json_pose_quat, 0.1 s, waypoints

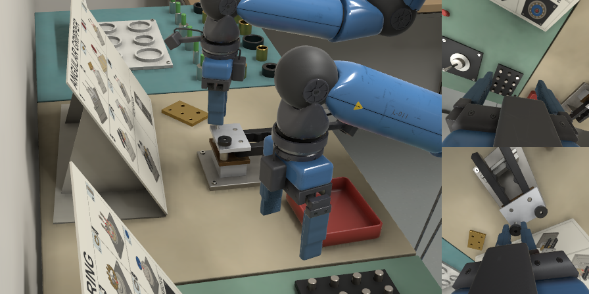R 542 -199 107, 1 0 -100, 35 94 0, 24. L 534 217 162, 0 0 -100, 24 -97 0, 94. Base. Camera 819 961 770, -20 -83 -52, -98 22 4
{"right": {"position": [0.542, -0.199, 0.107], "rotation": [0.003, 0.177, 0.984, -0.001], "gripper": 0.024}, "left": {"position": [0.534, 0.217, 0.162], "rotation": [0.002, 0.993, 0.121, -0.001], "gripper": 0.094}, "base": [0.000, 0.000, 0.000]}

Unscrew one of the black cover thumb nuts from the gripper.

{"right": {"position": [0.551, -0.207, 0.116], "rotation": [0.003, 0.288, 0.958, -0.001], "gripper": 0.000}, "left": {"position": [0.534, 0.216, 0.162]}}
